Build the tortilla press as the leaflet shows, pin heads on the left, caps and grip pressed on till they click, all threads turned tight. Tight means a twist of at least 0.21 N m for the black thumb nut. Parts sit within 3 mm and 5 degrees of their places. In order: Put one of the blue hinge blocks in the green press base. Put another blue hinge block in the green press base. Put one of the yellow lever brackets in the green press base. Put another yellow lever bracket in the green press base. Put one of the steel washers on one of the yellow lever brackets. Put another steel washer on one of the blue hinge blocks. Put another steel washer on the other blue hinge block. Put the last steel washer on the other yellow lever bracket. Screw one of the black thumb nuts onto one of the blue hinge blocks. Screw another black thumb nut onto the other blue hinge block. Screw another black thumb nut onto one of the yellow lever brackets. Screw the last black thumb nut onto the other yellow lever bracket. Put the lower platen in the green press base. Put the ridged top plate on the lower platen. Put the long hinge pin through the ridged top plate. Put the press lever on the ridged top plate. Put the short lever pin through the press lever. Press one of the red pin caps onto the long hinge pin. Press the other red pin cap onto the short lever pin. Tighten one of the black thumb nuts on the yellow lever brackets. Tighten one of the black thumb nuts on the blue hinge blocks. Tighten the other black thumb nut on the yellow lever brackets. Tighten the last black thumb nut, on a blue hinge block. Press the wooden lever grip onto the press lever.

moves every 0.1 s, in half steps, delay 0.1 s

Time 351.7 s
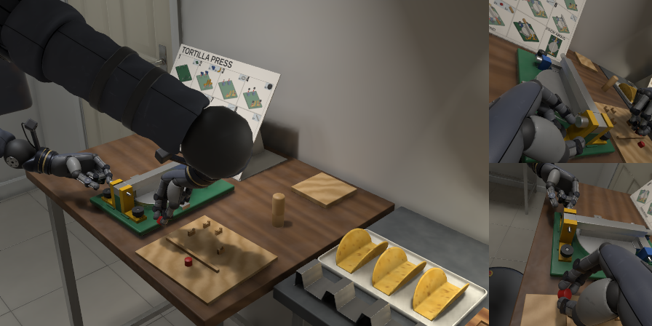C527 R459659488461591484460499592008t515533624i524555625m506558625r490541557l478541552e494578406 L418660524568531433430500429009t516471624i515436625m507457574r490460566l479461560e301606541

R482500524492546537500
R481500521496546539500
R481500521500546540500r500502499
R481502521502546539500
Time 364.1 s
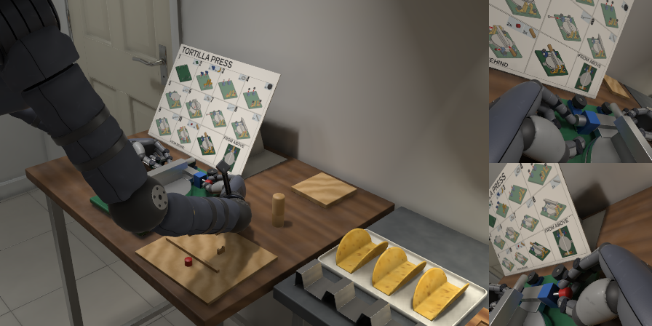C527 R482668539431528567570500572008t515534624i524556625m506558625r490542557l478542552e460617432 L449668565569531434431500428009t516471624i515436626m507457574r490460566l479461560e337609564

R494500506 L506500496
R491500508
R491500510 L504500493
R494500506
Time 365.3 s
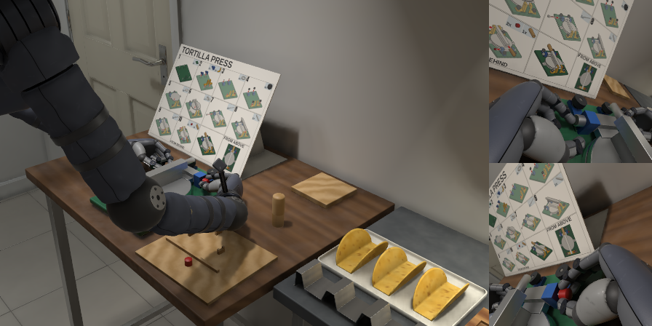C527 R480668541432528567570500571010t514532624i524555625m506559625r490542556l478542551e459618433 L449668565569531435431500428009t516471624i515436624m507457574r490460566l479461560e337609564

R494500504t501497499i500505500 L504498495
Ri500505501m500503500
Rt500501499i501506501
R497500501t500501500i501506501r500500499
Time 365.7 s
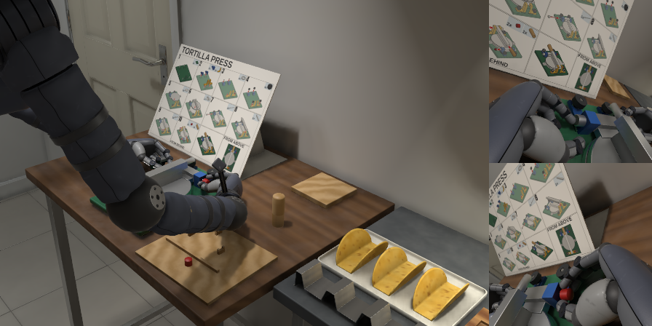C527 R480668541432528567570500571016t515529624i523557624m506563625r490542557l478542551e459618433 L449668565569531435431500427009t516471624i515436625m507457574r490460566l479461560e337609564

R501500498i501507502
R506500496 L504498495
R512500489i500502501
R516500484i500501499r500499502l500499501 L501498496i500499501
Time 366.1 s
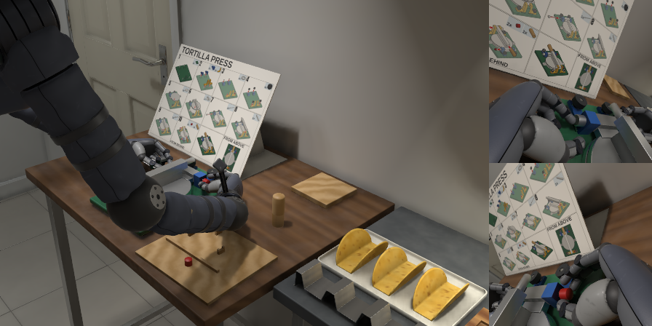C527 R480668540431528567570500572019t515530624i524564626m506563625r490542556l478542551e459618433 L449668565569531434431500428009t516471624i515436625m507457574r490460566l479461560e337609564

R512500483501500503500m500501500r500497503l501498503
R504498487503500503500i500501500r500499506l500498505 L501500498
R495496488504500506500t500499501l500500504
R491494489504500506500r500500503l500500503
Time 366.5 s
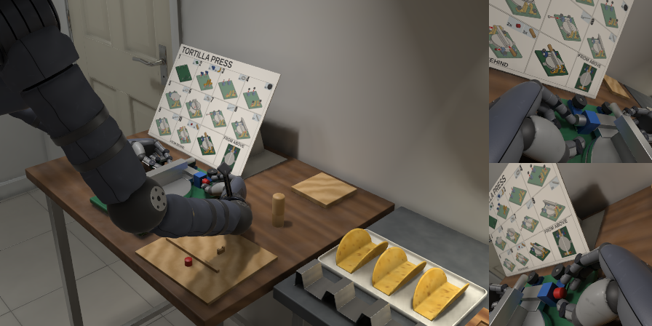C527 R482667537431526567570500572019t515530624i524565625m506564625r490540561l478539555e460618432 L449668565569531434431500428009t516471624i515435626m507457574r490460566l479461560e337609564

R490496491504498506500r500500502
R492496493505498504500r500500502l500500502
R497498497r500500502
Rr500500502l500500502 Li500500499
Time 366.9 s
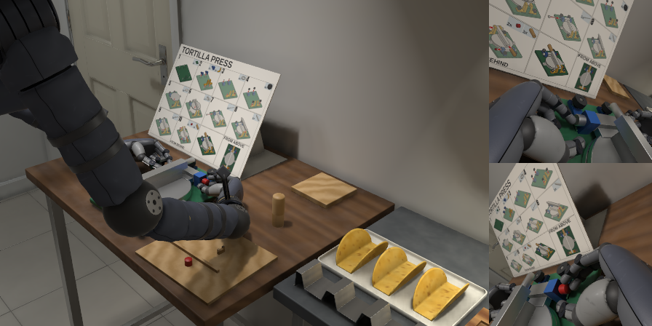C527 R480666536429521568569500572021t514529625i524565626m506564625r490540564l478540558e458618430 L449668565569531434431500428009t516471624i515435626m507457574r490460566l479461560e337609564

Rr500500502
hold
Rl501499501 L503498497
R497500503 L504498495
R493500508499502502500 L506500494
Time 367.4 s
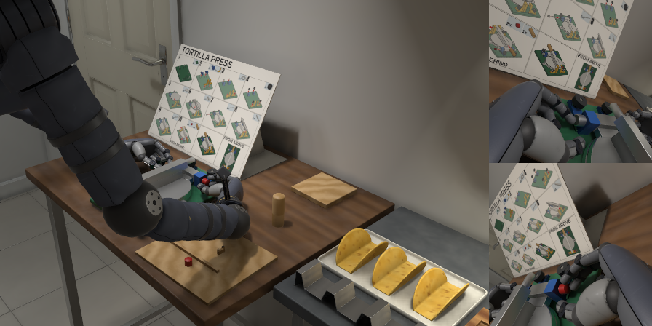C527 R480666536429521568569500572021t514529625i524565626m506564625r490540566l478539559e458618430 L449668565569531434431500428009t516471624i515436625m507457574r490460566l479461560e337609564

R491500510 L507500492
R489502509 L508498490
Rm500503502 L508498488i499499501
R489500507m500504503
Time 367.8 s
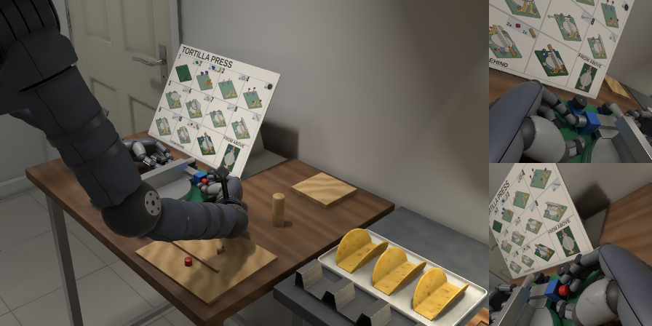C527 R480667537430521569570501571019t514529625i524565626m506561623r490540566l479539560e458619430 L449668565569531435431500427009t516471624i515436625m507457574r490460566l479461560e337609564

Rm500505503 Li499498501
Rm500506504 Li499498501
R487502506m500507504
R486502510m500508505 L511500485i499497501
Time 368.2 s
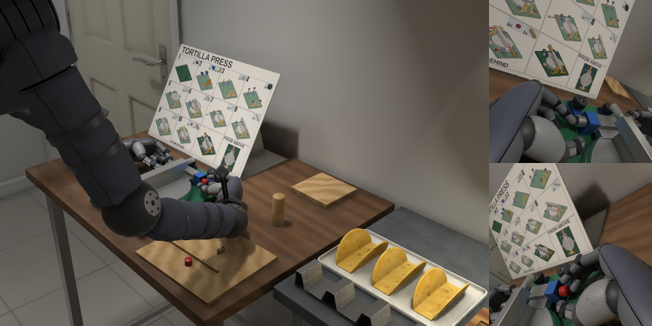C527 R480667537431521569570501571019t514529625i524565626m506561623r490540566l479539560e458619430 L449668565569532435432500427009t516471624i515437625m507457574r490460566l479461560e337609564

R483502513 L514500483
R482504517m501509505 L514500482
R479504520m501511506 L518500478
R476506522m501513506 L518500476i499496501
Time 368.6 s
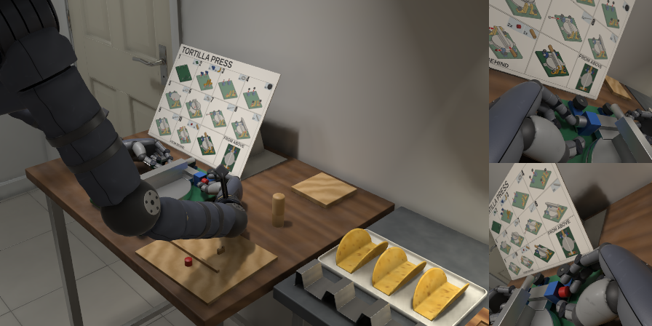C527 R480667538431521569571500571018t514529625i524565626m506559622r490540566l479539560e457619431 L449668565569532435432500427008t516471624i515437625m507457574r490460566l479461560e337609564

R476506522m501515507 L519498475
Rm501517508 Li499494502
R474504517m501520510
Rm500522511 Li499494502
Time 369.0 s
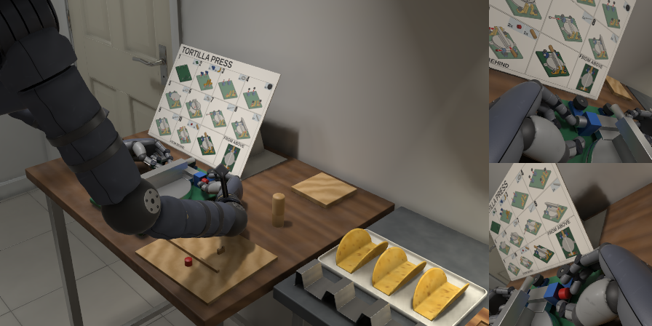C527 R480667538431521569571500570017t514529625i524565626m506557620r490540566l479539560e457619432 L449668565570532436432500426008t516471624i515438625m507457574r490460566l479461560e337609563

Rm500524511 Li499493502
R476504515m500525511
R480504510m500525510e500500506 L516500478
R484504505m501526510e502500501 L512500483i499493501
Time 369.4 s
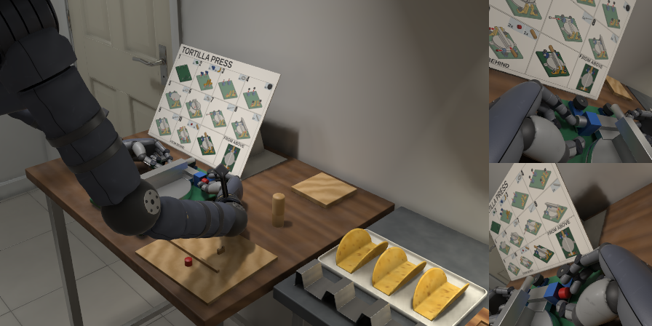C527 R480667538431522569571500570018t514529625i524565626m506558622r490540566l479539560e457619432 L449668565570532436432500426009t516471624i515437625m507457574r490460566l479461560e337609563

R487502500m501525508 L511500487i499493501
R492502498m501524507 L509500492i499493501
R497498497 L504500495
R504498495m500505501 L503500499
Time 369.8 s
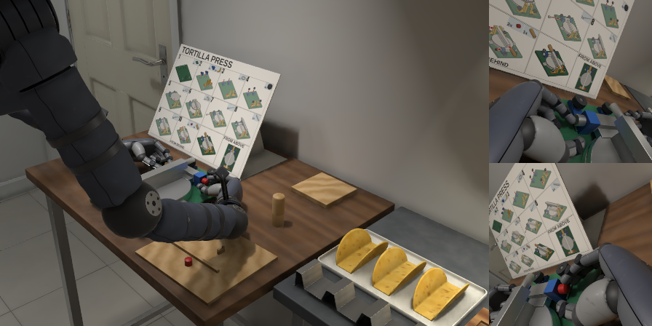C527 R479667536430521568570500571028t514529625i524565626m507580631r490540566l479539560e458618430 L449668565569531435431500427010t516471624i515435625m507457574r490460566l479461560e337609564

Rm499485496
R504500493m499482495 L503498499500502500500i500498500
Rm500487496 Li500500501
Rm500494498 Li500501500
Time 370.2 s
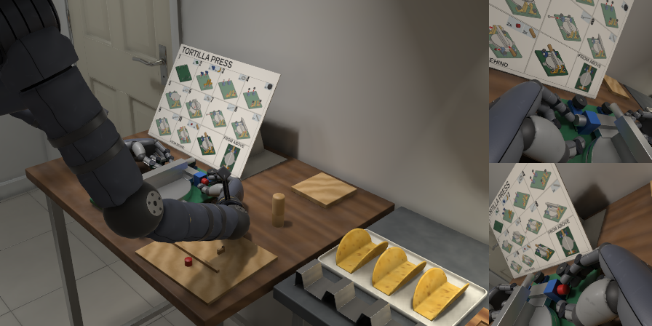C527 R480666535430521568570501572022t514529625i524565626m506568627r490540566l479539560e459618429 L449668565569531434431500428012t516471624i514431626m507457574r490460566l479461560e337609564

Li500502500
L507498498i500503499
L513494500501500503500i500504499
L523488501504498506500
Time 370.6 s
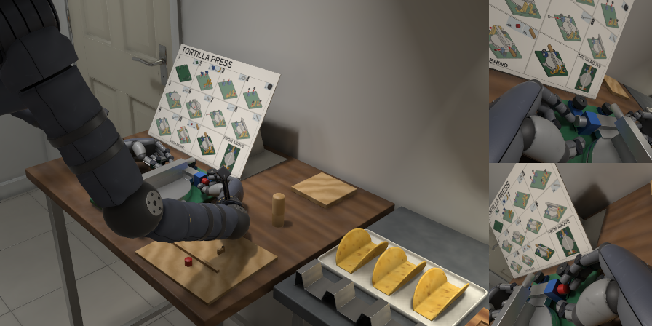C527 R480666535430521568570501572021t514529625i524565626m506565626r490540566l479539560e459618429 L449668565568531434431499428011t515471624i515433626m507457574r490460566l479461560e338609564

L535480503506498506500i500502500
L545476504508496509500
L546474509508494513500
L545468510510494516500
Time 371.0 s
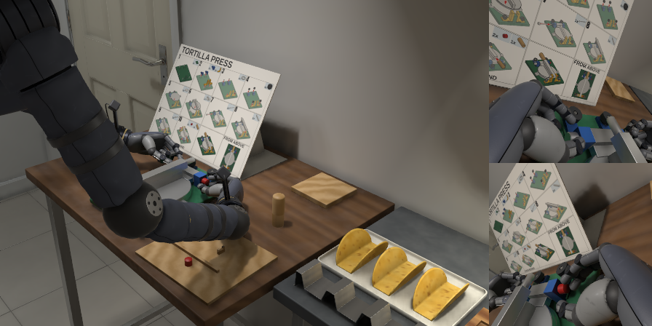C527 R480666535430521568570501572021t514529625i524565626m506564626r490540566l479539560e459618429 L457664566568538438433499426011t514473624i515436626m507457574r490460566l479461560e340607567

L553460507511494516500t503495500
L560454503513494519500t508488499
L556456503516492522500t507485499e534468532
L535460501517492526500t501497500e526468530
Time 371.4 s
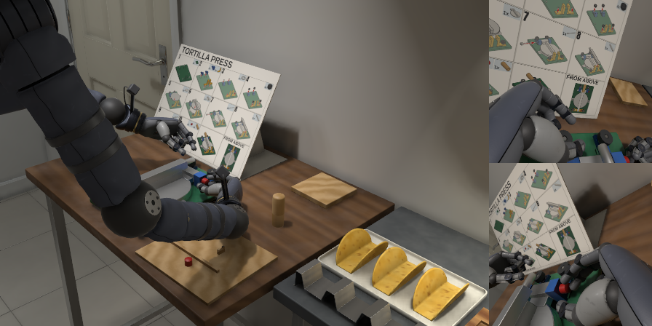C527 R480666535430521568570501572021t515529625i524565626m506564626r490540566l479539560e459618429 L466657568564553444436497423010t515471624i515436626m507457574r490460566l479461560e346601574

L517458499518492529500
R493498502 L502454501520492530500t499502500
R495498503 L492456499521494532500e525452533
L485460499520494534500e526446536
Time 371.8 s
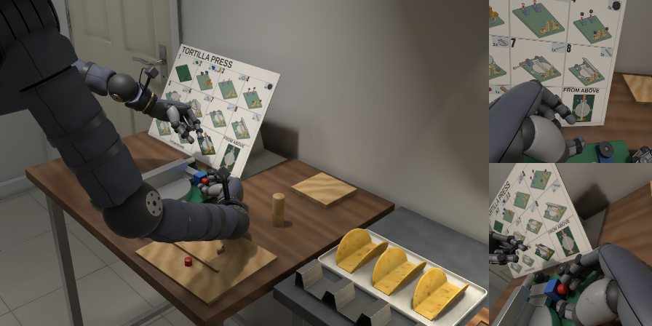C527 R480666535430521568570501572021t515529625i524565626m506564626r490540566l479539560e459618429 L469648568554572456442495419009t515470625i515436626m507457574r490460566l479461560e351594580

L477462499522494537500e526448531
L465462499524496537500e522450528
R501500498 L456460500524496535500e519450525
L448462504523496533500e514454521
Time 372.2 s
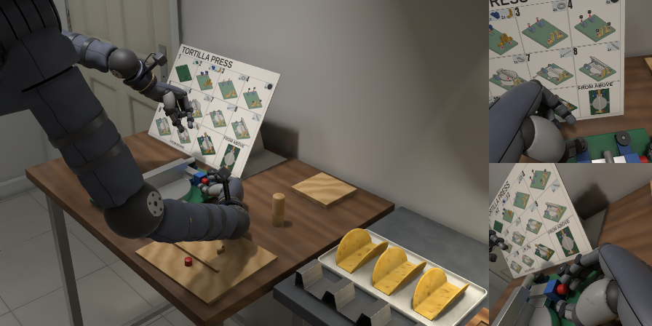C527 R480666535430521568570501572021t515529625i524565626m506564626r490540566l479539560e459618429 L463641569534590472446494416009t515471624i515436626m507457574r490460566l479461560e357583587

L446464505524496531500e513456519
L445468507522496530500e511458516
L449468509520496528500e508464513
L455472509518496523500e507468511
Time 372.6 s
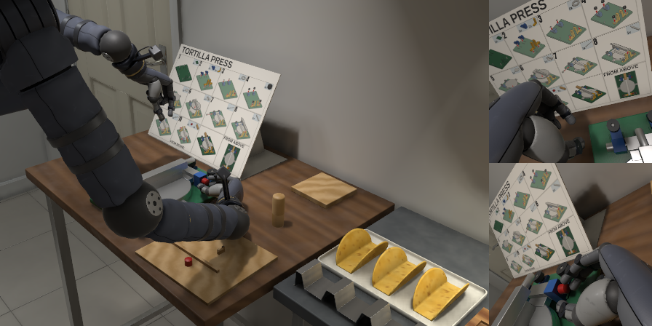C527 R480666535430521568570501572021t515529625i524565626m506564626r490540566l479539560e459618429 L450633571514598488450497413009t515471624i515436626m507457574r490460566l479461560e359574591

L460476508515496520500e508472509
L468480507512496514500
L477486505507498511500
L489492503504500506500
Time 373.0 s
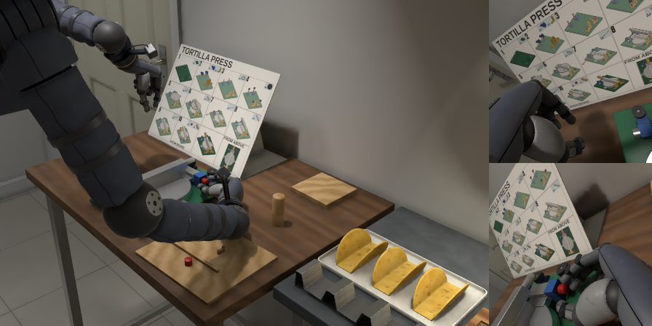C527 R480666535430521568570501572021t515529625i524565626m506564626r490540566l479539560e459618429 L442628573502600499453500412009t515471624i515436626m507457574r490460566l479461560e360568593

L497498501501500503500
hold
hold
hold
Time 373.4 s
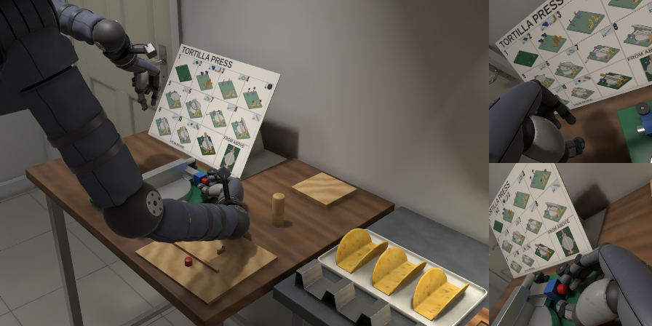C527 R480666535430521568570501572021t515529625i524565626m506564626r490540566l479539560e459618429 L441628573500600500453500412009t515471624i515436626m507457574r490460566l479461560e360567593

hold
hold
L501500498
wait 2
R506490483497494495500t500499500i500501500m500501500 L489500494
R509482467493486489500t500497500i500503500m500503500 L478500489499500497500
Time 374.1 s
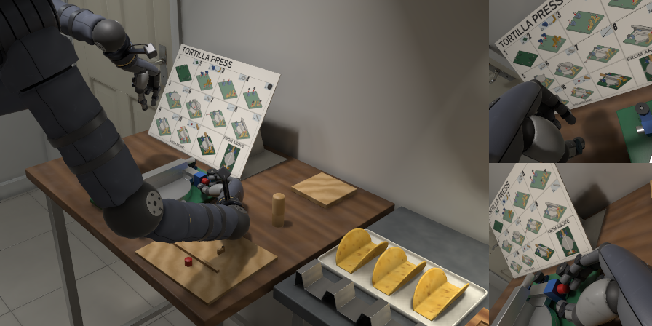C527 R480666535430521568569501572021t515529625i524565626m506564626r490540566l479539560e459618429 L441628573500600500453500412009t515471624i515436626m507457574r490460566l479461560e361567593

R506480456485472480500 L472504470494504487500
R498482453480460472500 L472506451487506477500
R497484451479456468500 L471510446484508472500e441512500
R495486450480454464500 L472512449483508469500
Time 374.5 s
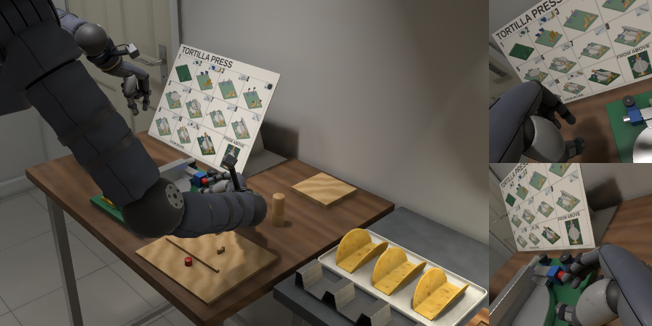C527 R481663525422540547551500586026t514526625i524567626m506567626r490540566l479539560e468612421 L436629565511599493450500413009t515471624i515436626m507457574r490460566l479461560e353570593

R494488448485454463500t501500500e556450476 L474514451481508469500
R492488447487454462500 L473516453480508470500
R491490444492456461500 L475518454480508470500
R490492446494456460500 L475518454480508470500
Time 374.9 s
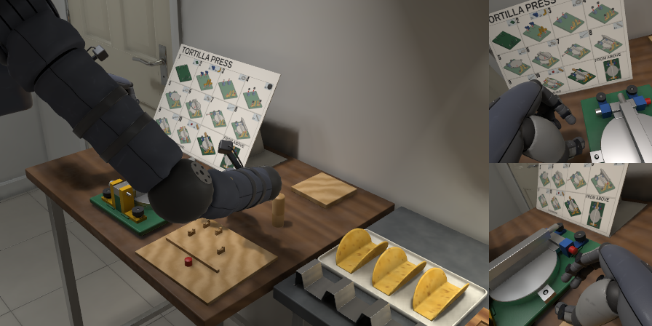C527 R479662512426566515520500598026t515526625i524567626m506567626r490540566l479539560e480602416 L431632554532592479445500416009t515471624i515436626m507457574r490460566l479461560e340573592

R490494446498454460500 L474520456480508470500
R490494448502458463500 L478520459480508472500
R494496467501474477500 L485514474487506483500
hold
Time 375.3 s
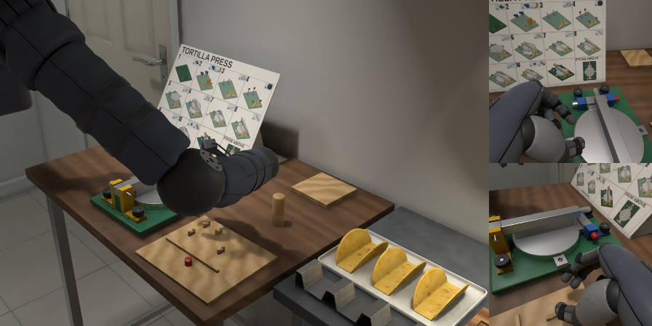C527 R478661500446584495490499599026t515526625i524567626m506567626r490540566l479539560e485595410 L426636544548580464440500420009t515471624i515436626m507457574r490460566l479461560e326576587

R500500500
hold
hold
hold
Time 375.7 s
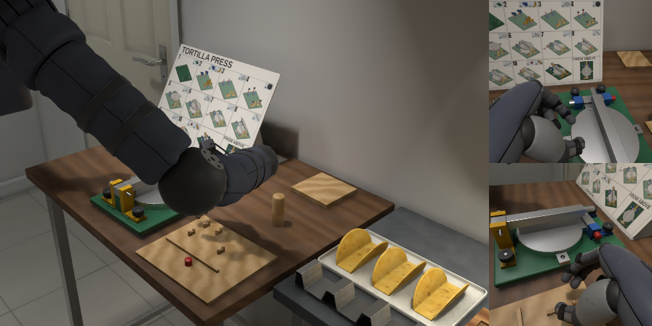C527 R478661500447585494488500599026t515526625i524567626m506567626r490540566l479539560e485594409 L426636544549579463440500420009t515471624i515436626m507457574r490460566l479461560e325576587

hold
Le484518484
Le469534471
Le467538466
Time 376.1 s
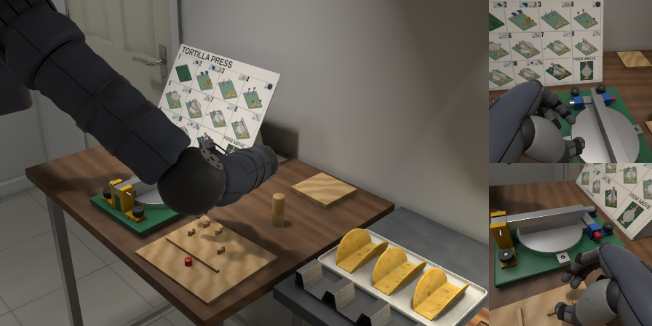C527 R478661500447585494488500599026t515526625i524567626m506567626r490540566l479539560e485594409 L426636544549579463440500420009t515471624i515436626m507457574r490460566l479461560e324578586

Le469536467
R500500500 Le472538464
Le473538460
Le474540456
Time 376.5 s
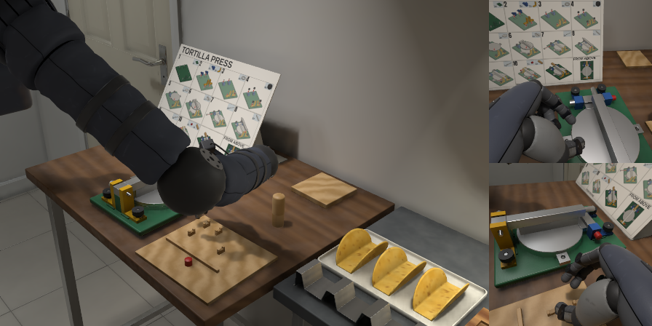C527 R478661500447585494488500599026t515526625i524567626m506567626r490540566l479539560e485594409 L426636544548579463440500420009t515471624i515436626m507457574r490460566l479461560e317586578

Le474540451
Le477542448
Le478542444
Le480544439
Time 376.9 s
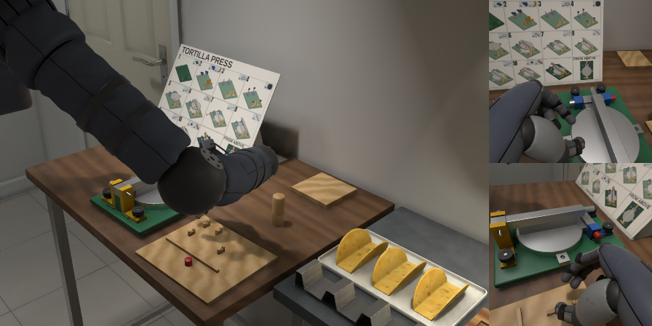C527 R478661500447585494488500599026t515526625i524567626m506567626r490540566l479539560e485594409 L426636544548579463440500420009t515471624i515436626m507457574r490460566l479461560e311594568

Le484544432
Le488546427
Le492546422
Le498544417
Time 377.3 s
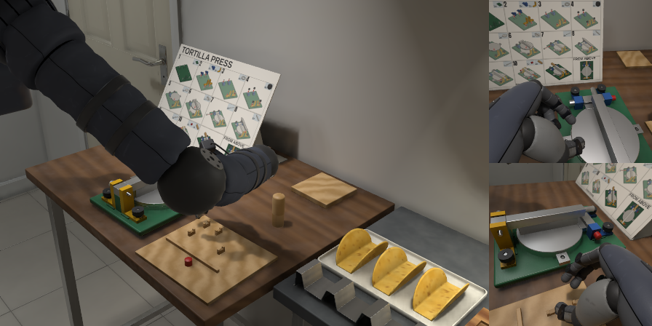C527 R478661500447585494488500599026t515526625i524567626m506567626r490540566l479539560e485594409 L426636544549579463440500420009t515471624i515436626m507457574r490460566l479461560e308604554

Le503542413
Le509540408
Le516538404
Le523534402
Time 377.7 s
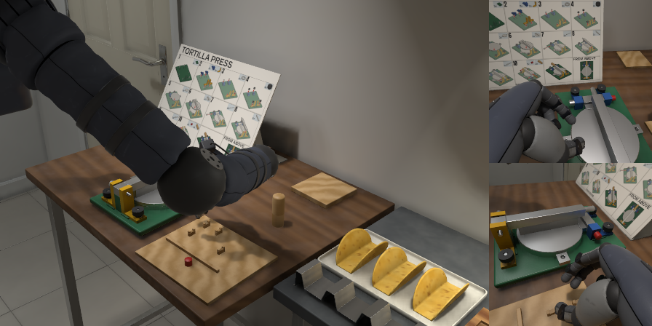C527 R478661500447585494488500599026t515526625i524567626m506567626r490540566l479539560e485594409 L426636544549579463440500420009t515471624i515436626m507457574r490460566l479461560e308613536

Le530530400
Le539524399
Le544518405
hold
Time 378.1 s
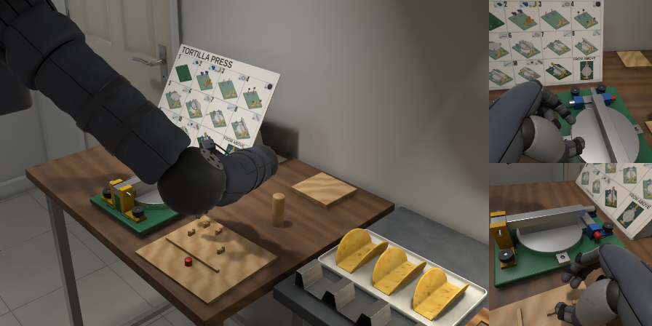C527 R478661500447585494488500599026t515526625i524567626m506567626r490540566l479539560e485594409 L426636544549579463440500420009t515471624i515436626m507457574r490460566l479461560e315619515

Le511504478
hold
hold
hold
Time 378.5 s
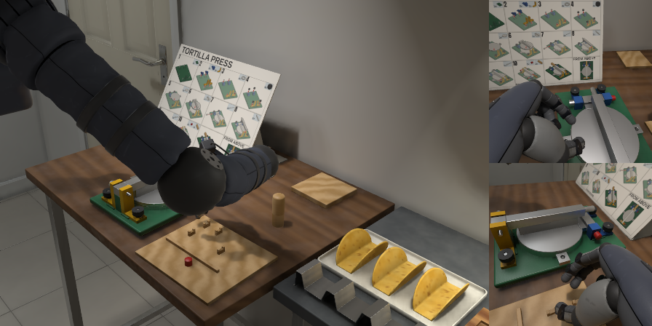C527 R478661500447585494488500599026t515526625i524567626m506567626r490540566l479539560e485594409 L426636544549579463440500420009t515471624i515436626m507457574r490460566l479461560e319620507

hold
hold
hold
hold
hold
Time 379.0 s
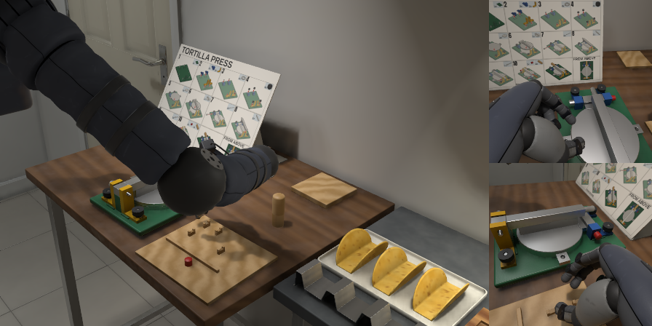C527 R478661500447585494488500599026t515526625i524567626m506567626r490540566l479539560e485594409 L426636544549579463440500420009t515471624i515436626m507457574r490460566l479461560e319620507

R495494482500490494500 L493504489496500494500e474490508
R493490462503482484500 L487508475491502489500e449480515
R491488451506472475500 L482516465487506483500e439472512
R486492447508464469500 L481520462482508477500e437466511
